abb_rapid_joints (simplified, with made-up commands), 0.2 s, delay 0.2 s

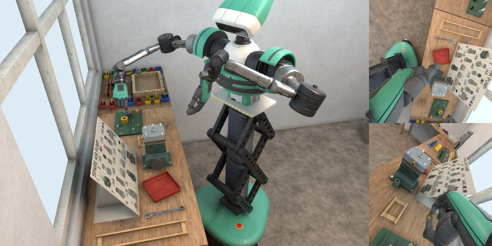R joints 43 80 -50 89 115 -62 -63, 445 -402 203, 0 -1 -100, 51 86 0, 4, tips 18 32 107, 18 60 108, 6 44 67, -10 42 59, -22 40 54. L joints 99 59 -72 122 -76 80 -2, 416 75 455, 39 -82 -41, 11 -40 91, 10, tips 69 -88 87, 29 -109 120, 5 -116 127, -18 -110 121, -41 -93 104. Torso joints 381. Base. Camera 1068 918 1057, -50 -66 -56, -78 63 -4
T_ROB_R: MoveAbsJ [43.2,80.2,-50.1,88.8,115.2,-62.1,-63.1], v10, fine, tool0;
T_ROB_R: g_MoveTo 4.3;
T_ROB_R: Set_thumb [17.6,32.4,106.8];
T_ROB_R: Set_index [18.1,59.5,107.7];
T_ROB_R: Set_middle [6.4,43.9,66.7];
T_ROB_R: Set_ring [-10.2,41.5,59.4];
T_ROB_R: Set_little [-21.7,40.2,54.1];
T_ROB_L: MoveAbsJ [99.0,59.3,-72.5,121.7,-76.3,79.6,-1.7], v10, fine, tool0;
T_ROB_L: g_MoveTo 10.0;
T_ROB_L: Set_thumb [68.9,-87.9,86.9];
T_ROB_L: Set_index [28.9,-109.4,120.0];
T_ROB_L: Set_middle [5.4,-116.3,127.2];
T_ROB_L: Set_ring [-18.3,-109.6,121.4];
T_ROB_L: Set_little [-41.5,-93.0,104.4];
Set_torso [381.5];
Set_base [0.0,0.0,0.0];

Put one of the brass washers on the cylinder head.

T_ROB_R: MoveAbsJ [47.1,70.4,-50.5,95.2,104.5,-63.6,-52.1], v300, fine, tool0;
T_ROB_R: g_MoveTo 0.0;
T_ROB_R: Set_thumb [17.7,35.6,105.4];
T_ROB_R: Set_index [18.6,55.7,106.0];
T_ROB_R: Set_middle [6.4,43.9,66.2];
T_ROB_R: Set_ring [-10.3,41.6,58.8];
T_ROB_R: Set_little [-21.6,40.2,53.4];
T_ROB_L: MoveAbsJ [99.0,59.3,-72.5,121.7,-76.2,79.6,-1.7], v10, fine, tool0;
T_ROB_L: g_MoveTo 9.7;
T_ROB_L: Set_thumb [68.3,-87.2,86.9];
T_ROB_L: Set_index [28.8,-109.6,120.0];
T_ROB_L: Set_middle [5.4,-116.5,127.2];
T_ROB_L: Set_ring [-18.3,-109.8,121.3];
T_ROB_L: Set_little [-41.3,-92.6,104.5];
